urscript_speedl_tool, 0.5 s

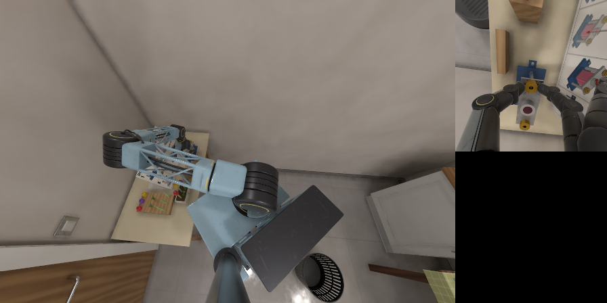R -331 1074 617, 0 100 -1, -100 0 -1, 23, tips 0 -24 176, 30 125 157, 0 22 179, -30 125 156. Base. Camera 1184, 0 86 50, 100 0 0

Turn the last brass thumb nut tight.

speedl(in_tool([0.000, 0.000, 0.000, 0.00, 0.00, 0.00]), a=5)
rq_move(247)
set_thumb([0.000, 0.030, -0.012])
set_index([0.000, -0.027, 0.021])
set_middle([0.000, -0.044, -0.021])
set_ring([0.000, -0.028, 0.023])
set_base([0.000, 0.000, 0.000])
